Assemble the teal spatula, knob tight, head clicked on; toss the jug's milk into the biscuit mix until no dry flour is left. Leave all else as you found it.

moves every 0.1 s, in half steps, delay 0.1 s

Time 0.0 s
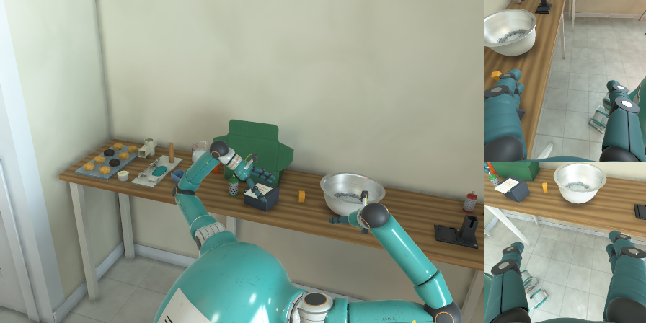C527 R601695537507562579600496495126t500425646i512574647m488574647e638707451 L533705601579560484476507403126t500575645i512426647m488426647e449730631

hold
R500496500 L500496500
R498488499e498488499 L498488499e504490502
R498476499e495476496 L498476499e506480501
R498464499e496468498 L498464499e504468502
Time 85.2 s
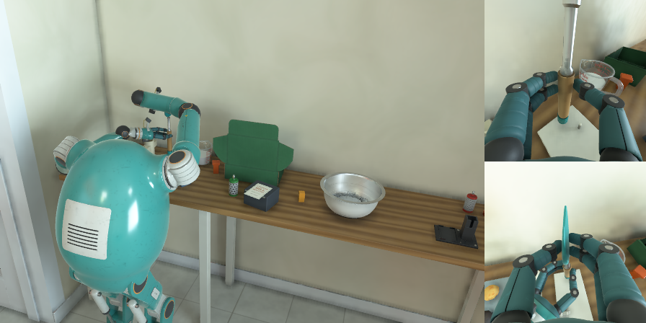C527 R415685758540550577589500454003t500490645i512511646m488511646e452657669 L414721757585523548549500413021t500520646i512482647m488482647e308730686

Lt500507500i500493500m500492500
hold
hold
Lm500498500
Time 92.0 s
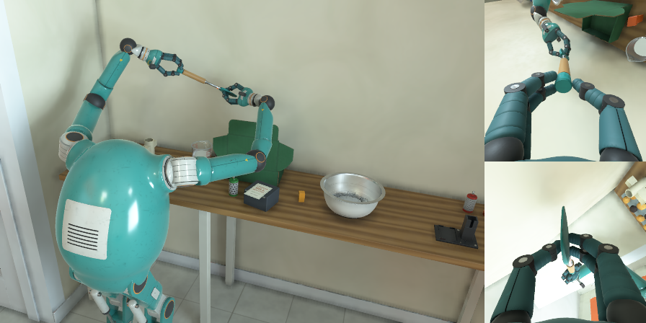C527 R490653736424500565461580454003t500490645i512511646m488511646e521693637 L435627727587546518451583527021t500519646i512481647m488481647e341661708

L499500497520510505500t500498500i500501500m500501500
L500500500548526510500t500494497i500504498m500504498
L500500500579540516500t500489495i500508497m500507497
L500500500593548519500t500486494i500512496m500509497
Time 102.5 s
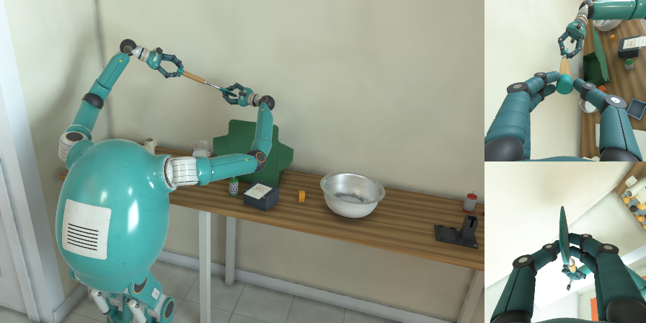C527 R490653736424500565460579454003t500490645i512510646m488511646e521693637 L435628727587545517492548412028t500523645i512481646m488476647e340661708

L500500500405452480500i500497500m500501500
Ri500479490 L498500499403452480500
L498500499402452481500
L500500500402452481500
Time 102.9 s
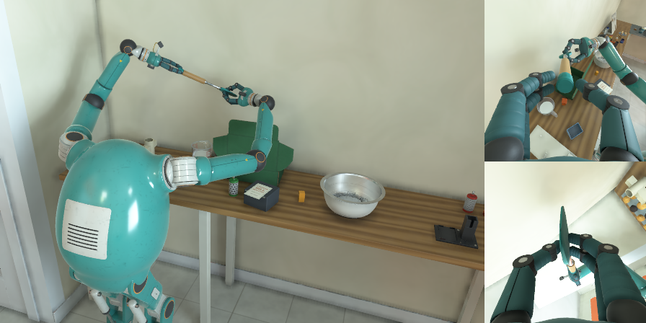C527 R490653736424500565460579454003t500490645i512510646m488511646e521693637 L435628727588545517526487404032t500525645i512477646m488476647e340662708

L500500500405452480500
L500500500405452480500
L500500500402452481500e506504501
L501500498402452481500
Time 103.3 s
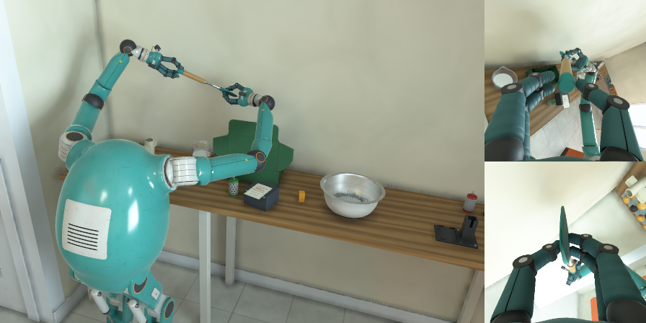C527 R490653736424500565460579454003t500490645i512510646m488511646e521693637 L435628727588545517547426452032t500525645i512476646m488476647e340662708

L500500500404452482500
L500500500405452480500
L500500500403452480500
L500500500402452481500
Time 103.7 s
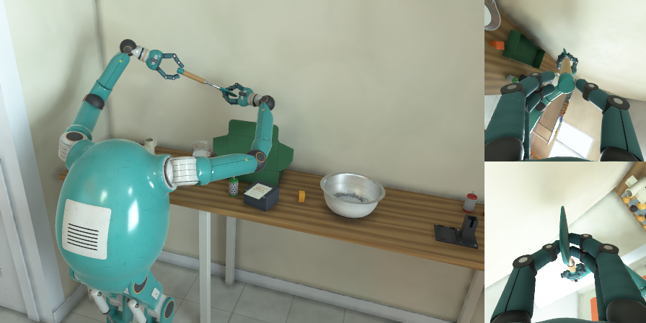C527 R490653736424500565460579454003t500490645i512510646m488511646e521693637 L435628727588545517535415540032t500525645i512476646m488476647e340662708

L500500500404452482500
L500500500404452482500
L500500500403452480500e508504502
L500500500403452480500
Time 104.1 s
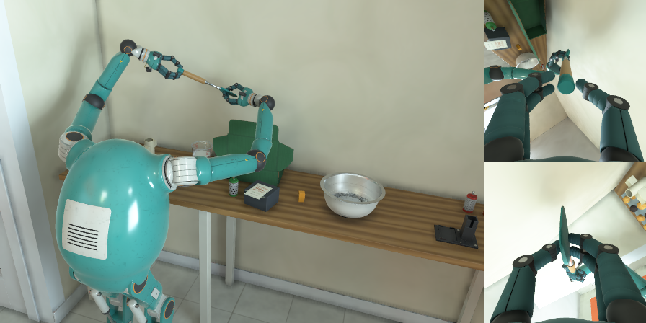C527 R490653736424500565460579454003t500490645i512510646m488511646e521693637 L435628727588545518505455589032t500525645i512476646m488476647e340662708

L500500500404452482500
L500500500404452482500
L501500498403452480500
L500500500403452480500
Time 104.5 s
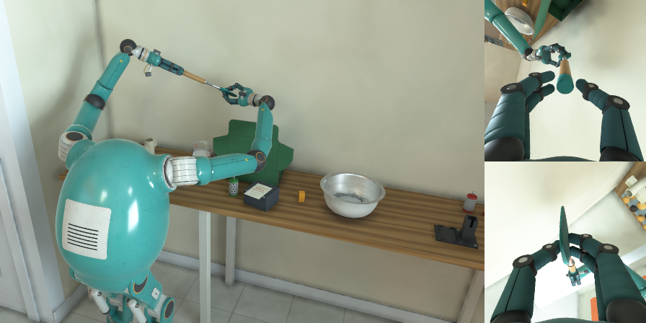C527 R490653736424500565460579454003t500490645i512510646m488511646e521693637 L435628727587545518468526591032t500525645i512476646m488476647e341662708

L498500499402452481500
L498500499410456483500
L500500500445472489500
L500500500480490495500
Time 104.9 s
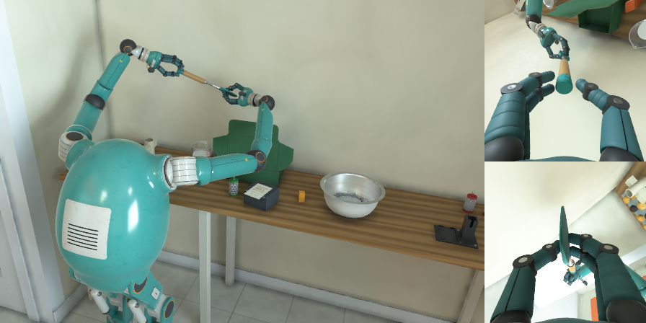C527 R490653736424500565460579454003t500490645i512510646m488511646e521693637 L435628727587545518451582531032t500525645i512476646m488476647e341662708

hold
hold
Lt500496500i500504500m500505500
Lt500495500
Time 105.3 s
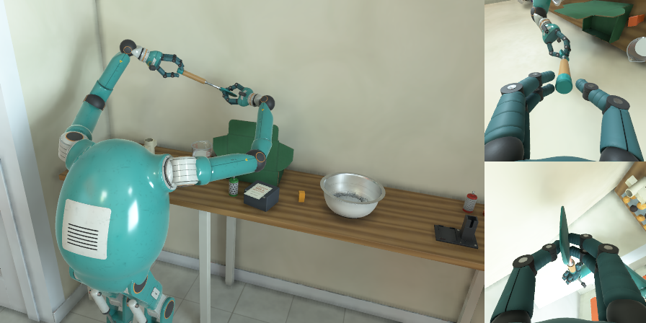C527 R490653736424500565460579454003t500490645i512510646m488511646e521693637 L435628727588545518452583527031t500524645i512477646m488477647e341663708

L498502499501502498500i500504500m500506500
Lt500495500i500505500m500506500
L500502500506504501500t500495500m500506500
L500500500519510502500t500500501i500505500m500501500
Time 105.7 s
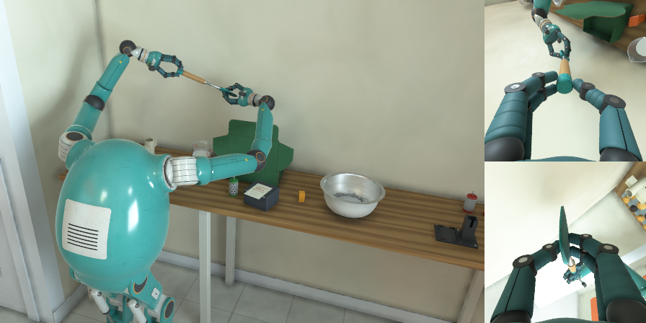C527 R490653736424500565460579454003t500490645i512510646m488511646e521693637 L435629727588544517453583530020t500519646i512482646m488482647e340663708

L501500498549524508500t500501500i500505500
L500500500580538514500i500505500
L500500500593544519500t500494498i500501499m500505498
L500500500598546519500t500489496i500503498m500508497
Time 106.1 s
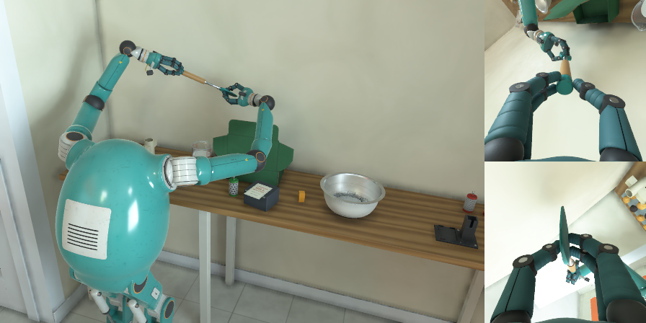C527 R490653736424500565460579454003t500490645i512510646m488511646e521693637 L435629726588544517458558570019t500520646i512486647m488482647e340663708

L500498500598548519500t500485494i500507496m500511496e506502501
L499500502598546519500t500488496i500507497m500510497
L500500500598546519500t500491497i500505498m500508497
L498498499598546519500
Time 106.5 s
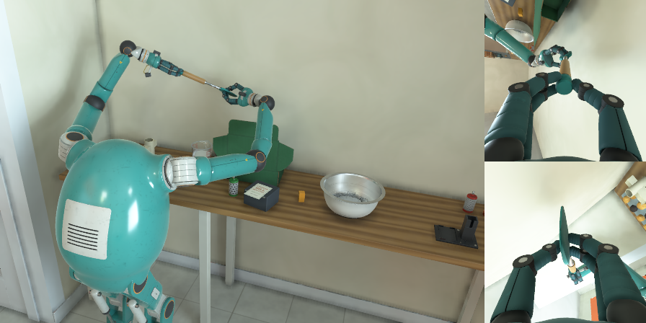C527 R490653736424500565460579454003t500490645i512510646m488511646e521693637 L435629727588544517486489598015t500517645i512486646m488483647e341664708

L498498499598548519500
L498500499598548519500
L500500500598546519500i500506498m500509498
L500500500598546519500t500490496m500510497
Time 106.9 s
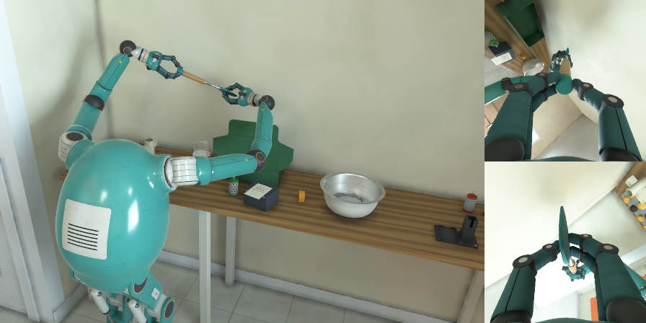C527 R490653736424500565460579454003t500490645i512510646m488511646e521693637 L435629726588544517524427564016t500517645i512486646m488483647e340663708

L498500499598546519500t500489496i500507498
L498500499598548519500
L499500502598548519500
L499498502598546519500t500488495i500508497m500511496
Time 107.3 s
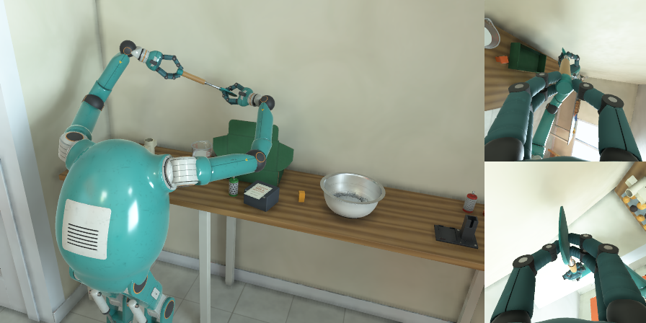C527 R490653736424500565460579454003t500490645i512510646m488511646e521693637 L435629727588544517546412488015t500517645i512486646m488483647e340663708

L500498500596546518500
L499498497598548519500
L498500499598548519500
L498500499598548519500e502506501
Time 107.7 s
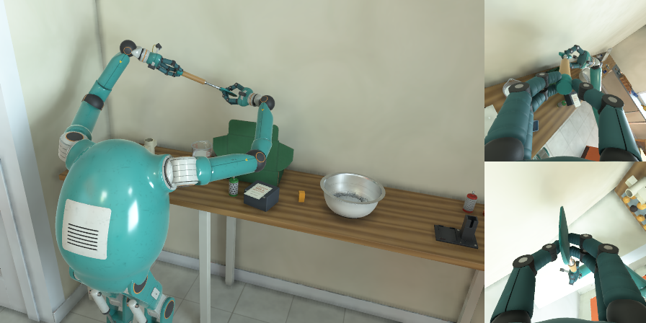C527 R490653736424500565460579454003t500490645i512510646m488511646e521693637 L435629727588544517536461415015t500517645i512486646m488483647e339662708

L498500499596548518500
L500500500596548518500
Rm500468480 L500498500598546519500
L498498499599546517500
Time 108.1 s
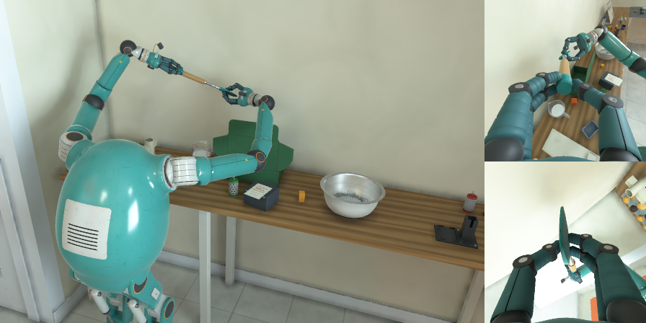C527 R490653736424500565460579454003t500490645i512510646m488511646e521693637 L435629727588544517506524403015t500517645i512486646m488484647e340663708

L498500499598548519500
L498500499598548519500
L500500500598548519500
L500500500590544517500t500491497i500506498m500509497
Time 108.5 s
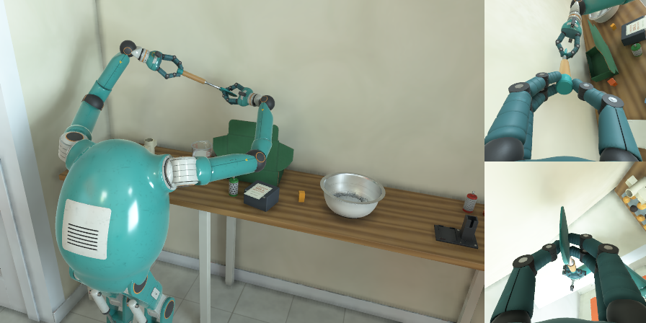C527 R490653736424500565460579454003t500490645i512510646m488511646e521693637 L435629727588544517470580448015t500517645i512486646m488484647e339663708

L498500499548524510500t500497499i500502499m500503499
L498500499502500501500t500501500i500499500m500499500
L498498499455478492500t500502500i500498500m500498500
L500500500420462486500t500503500i500497500m500497500
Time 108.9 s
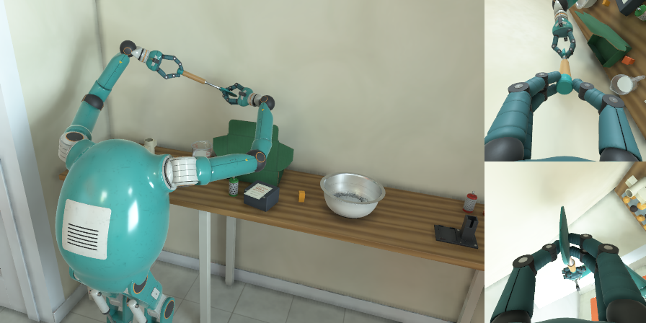C527 R490653736424500565460579454003t500490645i512510646m488511646e521693637 L435629727588544517464586464019t500519646i512485646m488482647e339662708

L500500500404456482500t500504500i500496500m500496500e506504501
L500500500402454481500t500505500i500492501m500494500
L500500500402452481500m500496500
L500500500402452481500
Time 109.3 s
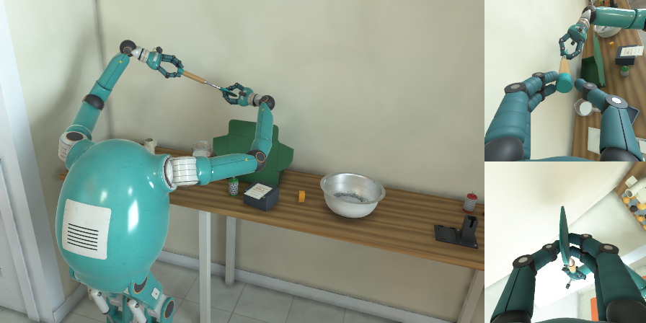C527 R490653736424500565460579454003t500490645i512510646m488511646e521693637 L435629727588544517492549413028t500524646i512480646m488477647e340663708

L500500500402454481500
L500500500402454481500
L500500500402454481500i500499500
L500500500404454482500e502504501
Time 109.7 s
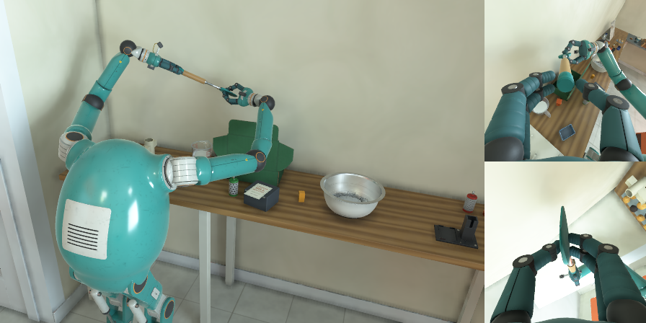C527 R490653736424500565460579454003t500490645i512510646m488511646e521693637 L435628727588544516532468411032t500525646i512477647m488476647e339663708

L500500500404452482500
L500500500402452481500
L498498499402454481500
L500502500402454481500
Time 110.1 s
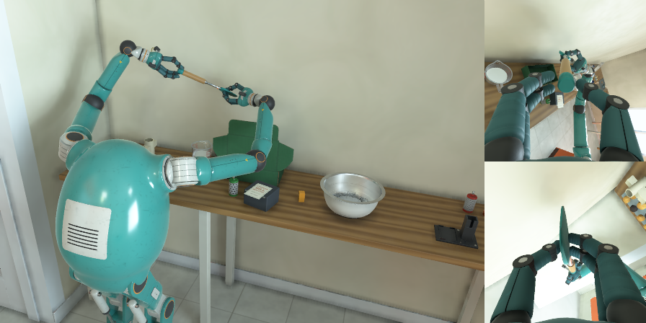C527 R490653736424500565460579454003t500490645i512510646m488511646e521693637 L435628727588544517547421460032t500525646i512476647m488476647e340663708

L500500500402452481500e506504501
L500500500402452481500
L500500500402454481500
L500500500402454481500
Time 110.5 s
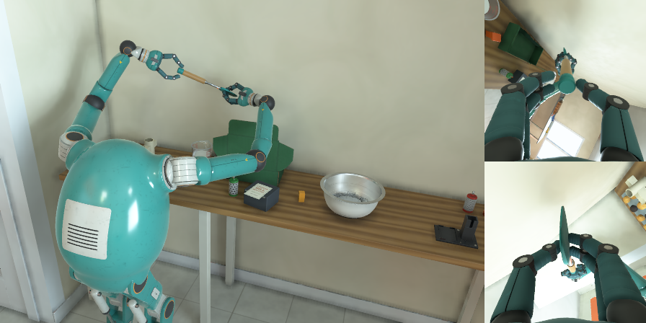C527 R490653736424500565460579454003t500490645i512510646m488511646e521693637 L435629727588544517534415540032t500525646i512476647m488476647e340663708

L500500500404454482500
L500500500404454482500
L500500500402452481500
L500500500402452481500
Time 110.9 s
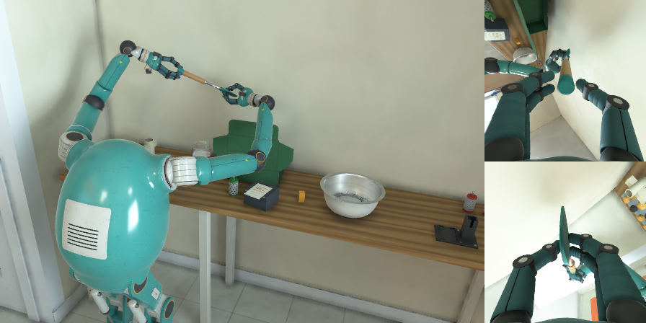C527 R490653736424500565460579454003t500490645i512510646m488511646e521693637 L435629727588544517501463593032t500525646i512476647m488476647e340663708

L500500500402454481500
L500500500402454481500e506504501
L500500500402454481500
L500500500402454481500
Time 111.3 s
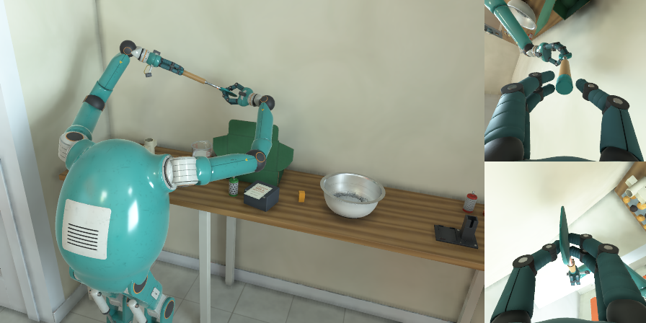C527 R490653736424500565460579454003t500490645i512510646m488511646e521693637 L435629727588544517466535587032t500525646i512476647m488476647e341663708

L500500500402454481500
L499500497410456483500
L499500497443472490500
hold
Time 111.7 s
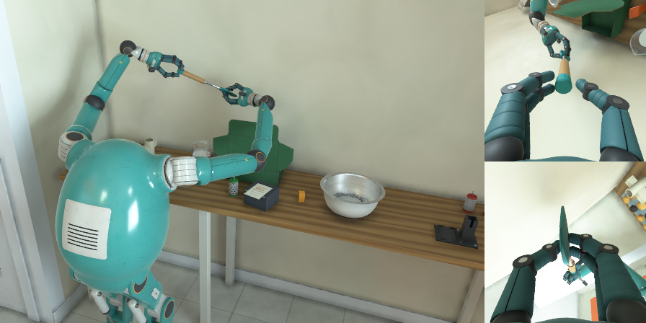C527 R490653736424500565460579454003t500490645i512510646m488511646e521693637 L435629727588544517453582532032t500525646i512476647m488476647e341664708

hold
hold
Lt500494500i500506500m500506500
L500500500500500500500
Lm500506500
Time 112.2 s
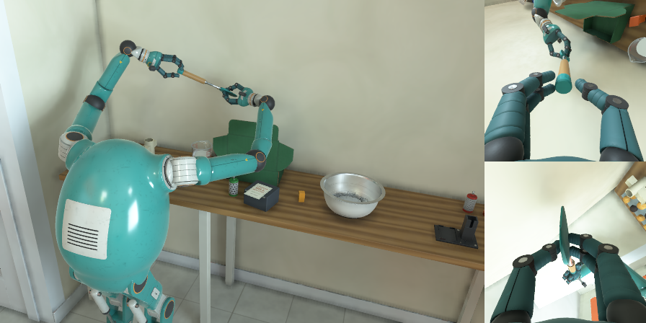C527 R490653736424500565460579454003t500490645i512510646m488511646e521693637 L435629727588544517453584528027t500522646i512478647m488478647e341663708

Lt500494500i500506500m500506500
L500500500504502502500t500495500i500506500m500506500
L500500500512506503500t500499500i500506500m500501500
L501500498545522508500t500487494i500510496m500511496
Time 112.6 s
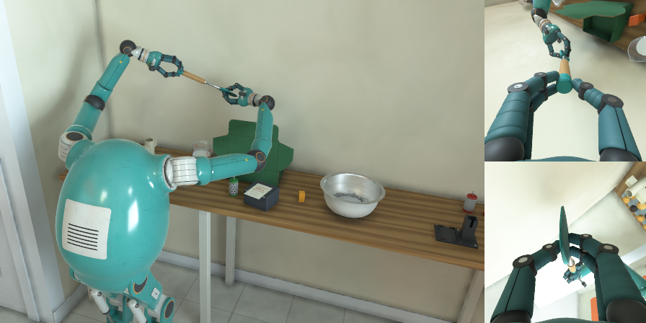C527 R490653736424500565460579454003t500490645i512510646m488511646e521693637 L435629727588544517452583530018t500519646i512483647m488483648e341663708

L500500500578538513500t500474486i500518491m500520490
L500500500591544518500t500465479i500525487m500528486
L500500500593544519500t500467480m500527487
L498500499594546517500e502504501
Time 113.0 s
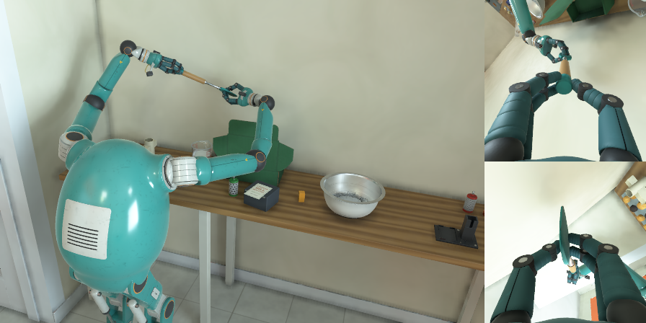C527 R490653736424500565460579454003t500490645i512510646m488511646e521693637 L435629727588544517464539585013t500516645i512486646m488485646e340663708

L497500501596546518500m500527487
L499500502596544518500t500468481
L500498500595544520500
L498498499595546520500
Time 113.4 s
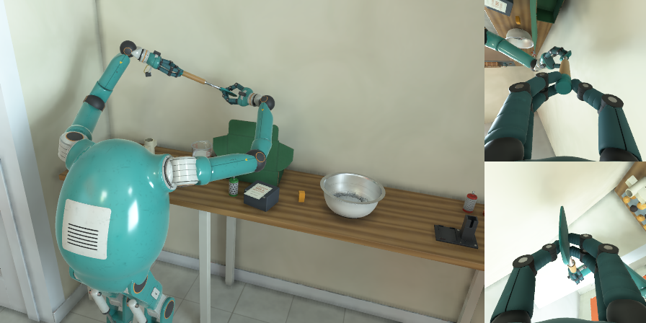C527 R490653736424500565460579454003t500490645i512510646m488511646e521693637 L435629727588544517493477597013t500516644i512486646m488485646e340664708

L498498499596546518500
L497500501594546517500
L497500501594546517500
L500498500596546518500
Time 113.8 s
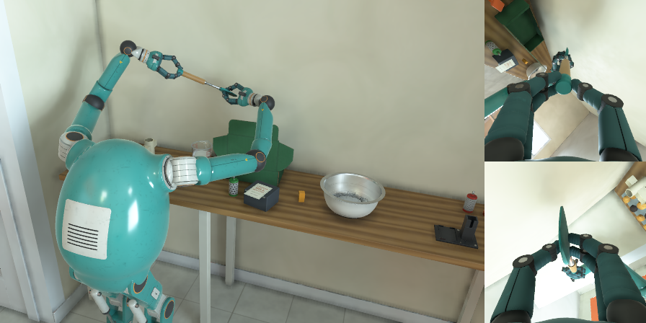C527 R490653736424500565460579454003t500490645i512510646m488511646e521693637 L435629727588544516529422556013t500516644i512486646m488485646e340663708

Rt500531481i500480491 L500498500596544518500
L498498499596544518500
L498500499596546518500
L498500499594546517500e504504502
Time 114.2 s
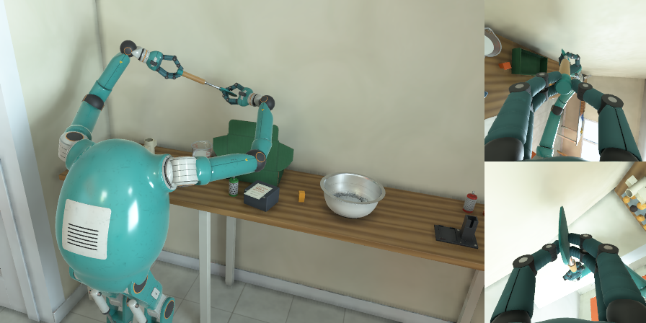C527 R490653736424500565460579454003t500490645i512510646m488511646e521693637 L435629727588544517547414480013t500516644i512486646m488485646e340663708

L498500499593546519500
L500500500595546520500
L498498499596546518500
L498498499594548517500
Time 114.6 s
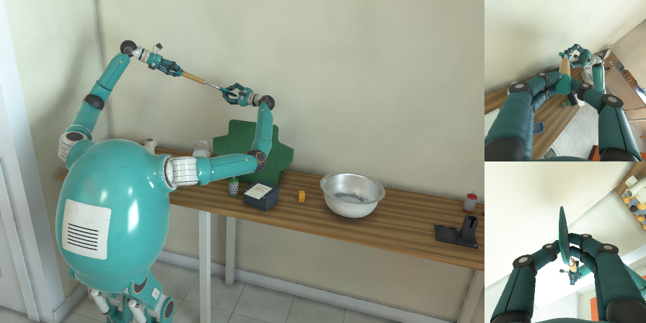C527 R490653736424500565460579454003t500490645i512510646m488511646e521693637 L435629727588544517537459417013t500516644i512486646m488485646e340663708

L498498499588544516500
L500498500555528511500
L498500499521510503500
hold
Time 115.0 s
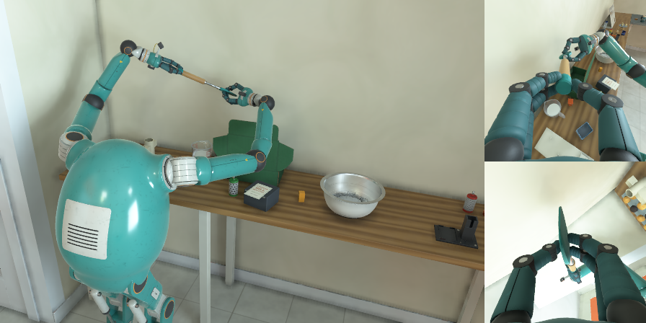C527 R490653736424500565460580454003t500490645i512510646m488512646e521693637 L435629727588544517515509401013t500516644i512486646m488485646e340662708

hold
L498498499537520507500
L498498499573538515500
Rm500466479 L499500497587544518500
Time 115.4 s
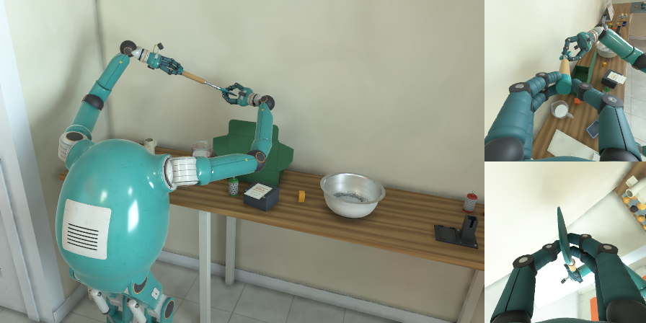C527 R490653736424500565460580454003t500490645i512509646m488512646e521693637 L435629727588544517500535406013t500515644i512486646m488485646e340662708

L499500497590544517500
L498500499591544518500
Rt500529482m500463477 L498500499585542517500
L499500497555528511500
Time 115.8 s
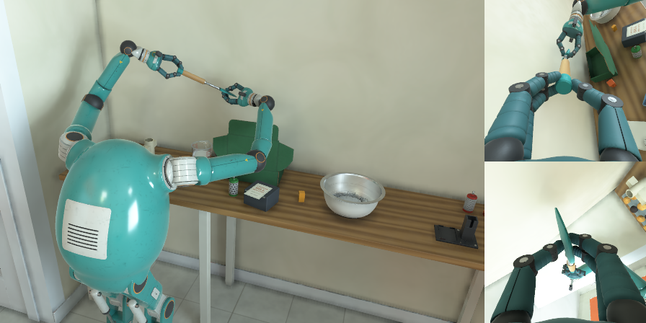C527 R490653736424500566461580455004t500492644i512510646m488516648e521693636 L435629727588544518472578444013t500515644i512486646m488485646e339662708

Rt500527483m500461475 Lt500469482i500526487
hold
hold
L498500499530516508500
